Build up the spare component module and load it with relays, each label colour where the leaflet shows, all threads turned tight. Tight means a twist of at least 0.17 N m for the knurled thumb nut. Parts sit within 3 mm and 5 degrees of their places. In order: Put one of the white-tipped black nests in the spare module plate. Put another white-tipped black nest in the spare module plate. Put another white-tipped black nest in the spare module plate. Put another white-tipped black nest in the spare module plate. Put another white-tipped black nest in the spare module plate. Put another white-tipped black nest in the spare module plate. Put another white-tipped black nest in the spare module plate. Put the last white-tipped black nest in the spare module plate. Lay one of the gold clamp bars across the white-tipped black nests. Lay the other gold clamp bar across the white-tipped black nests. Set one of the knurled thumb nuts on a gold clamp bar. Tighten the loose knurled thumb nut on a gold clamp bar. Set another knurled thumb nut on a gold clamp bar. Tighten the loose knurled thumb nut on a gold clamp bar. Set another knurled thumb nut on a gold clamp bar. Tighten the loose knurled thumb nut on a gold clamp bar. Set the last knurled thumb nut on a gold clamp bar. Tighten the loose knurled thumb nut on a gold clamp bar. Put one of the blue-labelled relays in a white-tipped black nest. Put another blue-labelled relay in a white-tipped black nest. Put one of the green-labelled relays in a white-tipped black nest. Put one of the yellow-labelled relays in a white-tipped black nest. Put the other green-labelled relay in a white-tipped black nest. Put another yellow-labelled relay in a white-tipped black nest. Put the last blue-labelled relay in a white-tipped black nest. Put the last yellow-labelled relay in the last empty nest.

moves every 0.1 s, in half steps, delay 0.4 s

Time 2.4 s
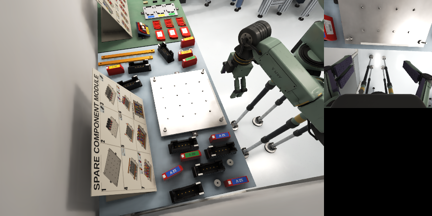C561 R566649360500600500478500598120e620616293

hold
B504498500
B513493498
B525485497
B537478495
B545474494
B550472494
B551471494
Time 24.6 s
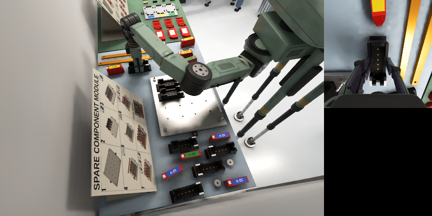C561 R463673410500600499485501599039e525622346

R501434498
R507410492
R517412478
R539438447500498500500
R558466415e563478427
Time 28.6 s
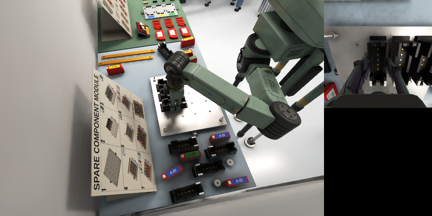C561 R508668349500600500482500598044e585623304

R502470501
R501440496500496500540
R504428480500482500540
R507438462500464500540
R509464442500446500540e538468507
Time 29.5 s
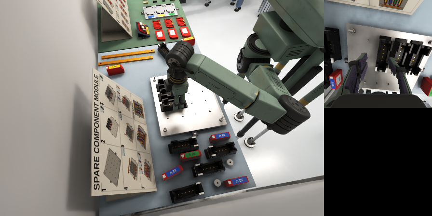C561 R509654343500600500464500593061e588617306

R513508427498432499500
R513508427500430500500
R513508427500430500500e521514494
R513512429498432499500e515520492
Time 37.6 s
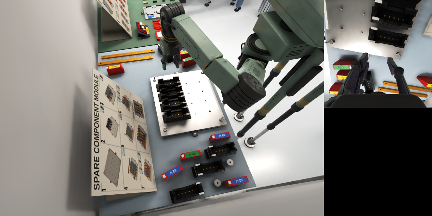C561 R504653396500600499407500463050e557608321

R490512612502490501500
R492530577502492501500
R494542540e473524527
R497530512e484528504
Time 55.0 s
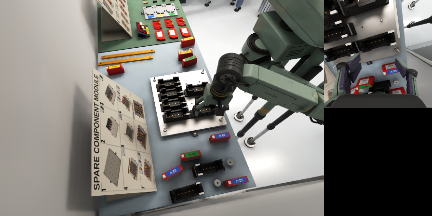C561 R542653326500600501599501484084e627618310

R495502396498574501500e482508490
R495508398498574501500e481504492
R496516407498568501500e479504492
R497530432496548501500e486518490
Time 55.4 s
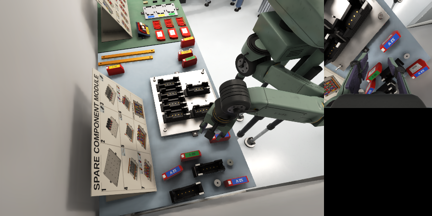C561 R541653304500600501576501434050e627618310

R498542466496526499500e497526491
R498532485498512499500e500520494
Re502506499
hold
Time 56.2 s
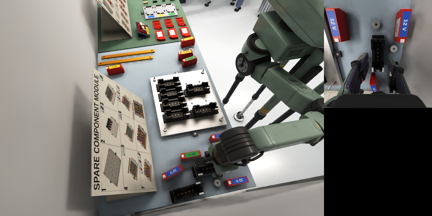C561 R540660278500600500519500402050e622623307

R500548500
R500548500
R500542500
R499530502
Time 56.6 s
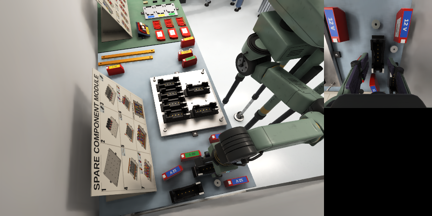C561 R540662278500600500519500402050e623623307

R499516502
hold
R500500500
R500500500500500500481
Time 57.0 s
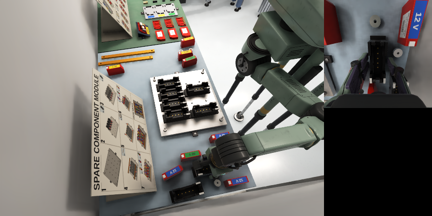C561 R540672278500600500519500402050e624628306

hold
hold
hold
hold
hold
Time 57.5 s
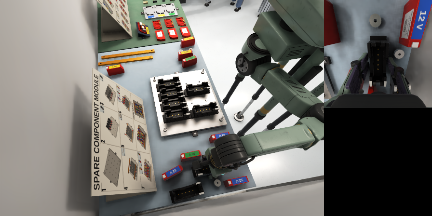C561 R540673278500600500519500402048e624629306

hold
hold
hold
hold
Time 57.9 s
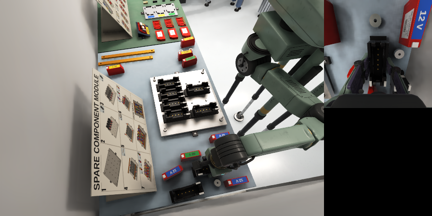C561 R540673278500600500519500402039e624629306

R500466500
R500432500498502499500
R502412509498510499500
R501414519500520500500
R499438537500544500500e502458515
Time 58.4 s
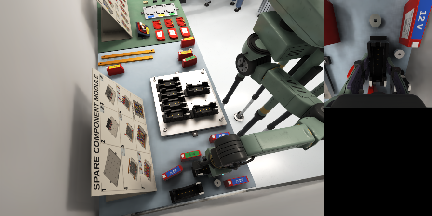C561 R540673278500600500519500402039e624629306

R501470554500564500500e513470514
R501490561500572500500e513496506
R500494563502574501500e509512498
R500496563502576499500e511494505
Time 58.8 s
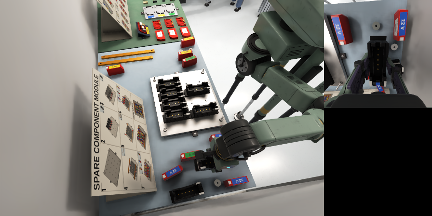C561 R540655281500600499507499400039e623621307

R500494563501576498500e510484509
R500496563501572498500e504502501
R500496563502574501500e501512496
R500496563502574501500e505492504
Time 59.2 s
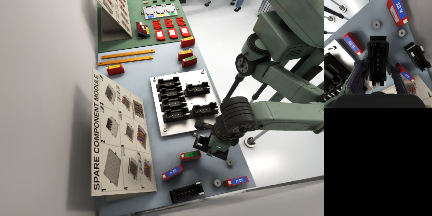C561 R540652295499600499453499412039e625618309

R500494563500574500500e499492502
R502494563501574498500e491506495
R501496561502574499500e496494501
R500496563502576499500e492494500
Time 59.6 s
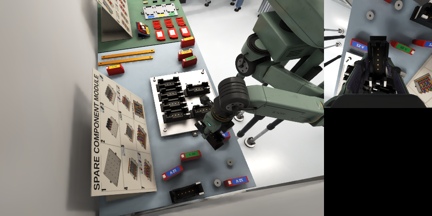C561 R540652308499600500413499451039e627618310

R500494565500574500500e482508490
R498496562500572500500e486496498
R500496563502574499500e485488500
R502494563502574499500e474506490
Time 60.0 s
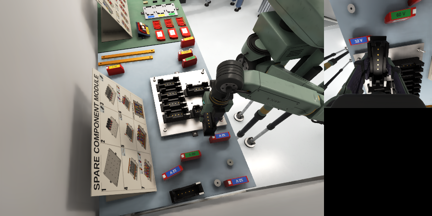C561 R540651322500600500400500507039e626616310

R501494561500574500500e473500492
R498496562500574500500e476490497
R500500563500574500500e465502492
R501518554502564501500e461524484
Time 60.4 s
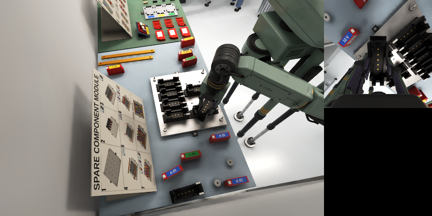C561 R540650336500600500420500560039e623615309

R500536544502552499500e476516489
R500542523501528498500e498496501
R500542508500508500500e512500501
R502540501e511512497
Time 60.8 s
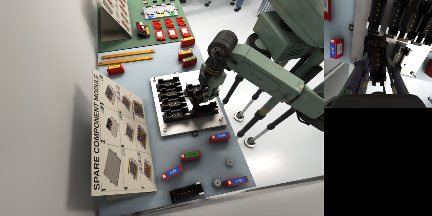C561 R540650350500600500464500593039e616615308

R501538498e506516495
R500522500
hold
hold
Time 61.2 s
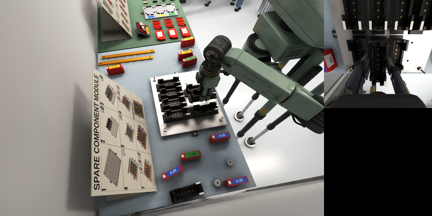C561 R540660355500600500482500598039e614617307

hold
hold
R500508500
R498518499
R498522499
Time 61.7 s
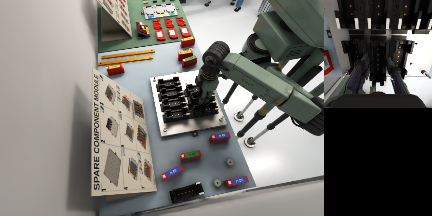C561 R540664354500600500481500598039e615619306

R500520500
R502512501
hold
hold
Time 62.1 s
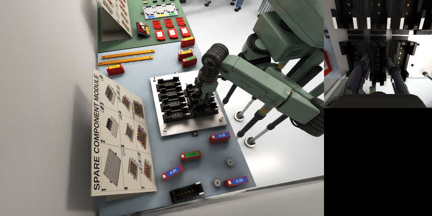C561 R540666354500600500481500598039e614620306

R500502500500502500510
R500500500500502500505
hold
hold
hold
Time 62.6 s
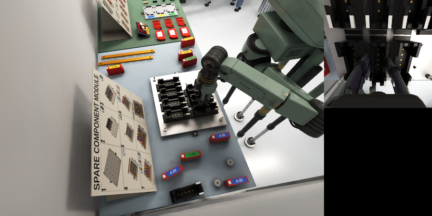C561 R540668354500600500481500598039e614622305

hold
R500468500
R499436496499498502540e503468511
R493426475500486500540
R487434446498474499540
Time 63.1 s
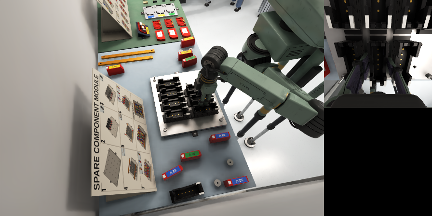C561 R540668354500600500482500598044e614622305

R479464415496460499540
R475492395494448498540e519482512
R473504386494444500540e516484511
R472504383493444502538e506486508
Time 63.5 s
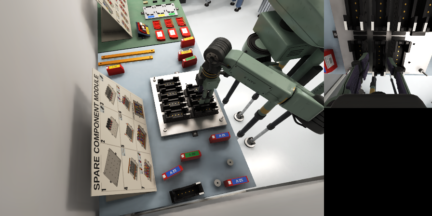C561 R539658352500600500478500598051e615617307

R472506383493444502500e496486505
R473506381491444502500e484498497
R473506379491442503500e477506493
R473506381491442503500e471508491
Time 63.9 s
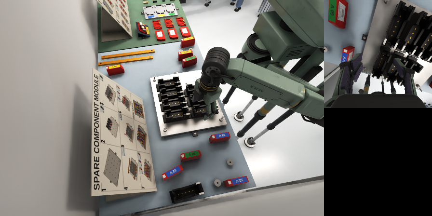C561 R534653331501600497445503584086e618613309

R472506383491444503500e465510490
R471506385490446505500e461508491
R472506383490444505500
R471506385490444505500
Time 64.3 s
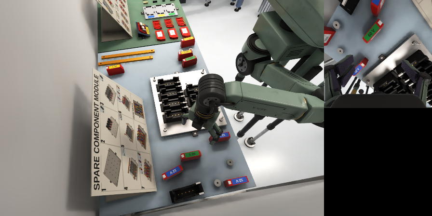C561 R529654305502600494415505553115e615613309

R473510388489446507500
R474518396489450507500
R483534430493466504500
R490544464495484503500
